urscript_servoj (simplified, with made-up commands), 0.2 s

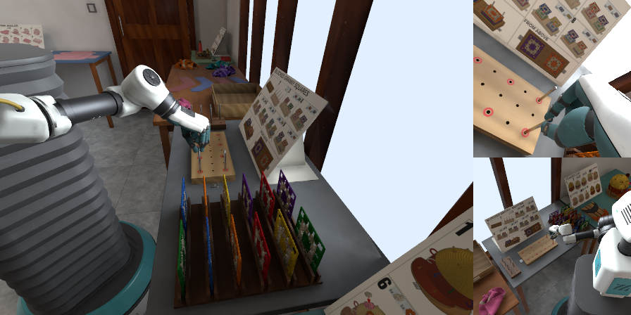R joints -29 37 115 -6 -65 72, 308 -440 105, 4 -5 -100, 71 -70 6, 0, tips 15 38 124, 16 54 126, 7 45 64, -10 42 57, -21 41 52. Torso joints 444. Base. Camera -79 -847 445, 68 48 -56, 59 -81 3
servoj([-0.5104, 0.6544, 2.0151, -0.1117, -1.1265, 1.2502])
rq_move(255)
set_thumb([0.015, 0.038, 0.124])
set_index([0.016, 0.054, 0.126])
set_middle([0.007, 0.045, 0.064])
set_ring([-0.010, 0.042, 0.057])
set_little([-0.021, 0.041, 0.052])
set_torso([0.444])
set_base([0.000, 0.000, 0.0000])

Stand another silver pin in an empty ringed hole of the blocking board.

servoj([-0.5059, 0.6342, 1.9944, -0.1247, -1.1082, 1.2410])
rq_move(254)
set_thumb([0.016, 0.044, 0.122])
set_index([0.017, 0.047, 0.123])
set_ring([-0.011, 0.043, 0.057])
set_little([-0.021, 0.040, 0.053])
set_base([0.000, 0.000, -0.0002])
